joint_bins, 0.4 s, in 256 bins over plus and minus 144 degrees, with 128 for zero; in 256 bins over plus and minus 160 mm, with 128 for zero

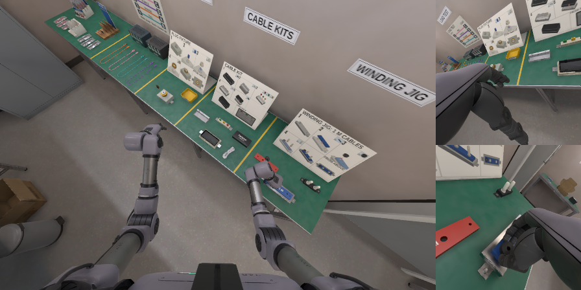R joints 2 -6 65 -39 -85 123, 345 -328 49, 0 0 -100, -38 -92 0, 27, tips 14 25 124, 22 67 125, 5 68 125, -12 43 56, -28 40 50. L joints 10 8 97 7 -70 1, 537 316 236, 0 0 -100, -100 0 0, 96, tips 15 12 123, 26 -105 124, 5 -106 125, -16 -106 122, -40 -102 103. Torso joints 680. Base. Camera 216 1 968, 36 1 -93, 2 -100 0

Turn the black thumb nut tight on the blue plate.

116 130 139 125 154 95 91 129 128 128 129 130 128 128 128 128 128 126 136 128 126 134 128 128 128 128 128 128 255 128 128 128 128 128 128 128 128 128 128 128 128 128 128 128 128 128 128 128
